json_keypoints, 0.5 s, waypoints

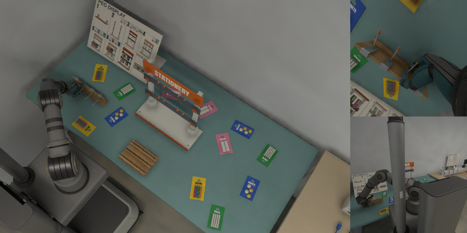R 458 345 808, 94 -17 -30, -31 0 -95, 12, tips 13 22 104, 13 56 105, 5 37 59. Base. Camera -53 -559 2453, 37 23 -90, 60 -80 4
{"arm": {"points": [345.4, 365.5, 844.3, 462.9, 345.5, 823.0, 453.1, 345.4, 792.8], "thumb": [12.8, 22.3, 104.2], "index": [13.1, 56.5, 105.0], "middle": [5.1, 36.8, 59.0]}, "base": [0.0, 0.0, 0.000]}

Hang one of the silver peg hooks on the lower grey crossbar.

{"arm": {"points": [345.3, 365.4, 854.7, 460.9, 345.3, 827.9, 454.8, 345.3, 808.9], "thumb": [13.2, 27.3, 103.3], "index": [13.4, 51.0, 103.6], "middle": [5.1, 37.8, 54.0]}, "base": [-0.1, 0.2, 0.000]}
